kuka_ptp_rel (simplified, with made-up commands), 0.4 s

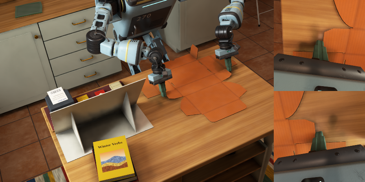R joints 118 38 -96 92 68 -71 52, 627 -208 18, 33 -2 -94, 11 -99 5, 0. L joints 123 36 -103 92 71 -66 54, 628 195 17, 33 1 -94, -12 -99 -5, 0. Torso joints 312. Base. Camera 1814 -822 1163, -71 28 -64, 43 90 -9

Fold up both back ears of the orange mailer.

R: PTP_REL {A1 1.61, A2 0.09, A3 0.12, A4 2.27, A5 -0.86, A6 -0.94, A7 12.18}
L: PTP_REL {A1 1.15, A2 0.31, A3 0.97, A4 2.27, A5 -1.18, A6 -1.19, A7 12.22}
L: GRIP(1.4)
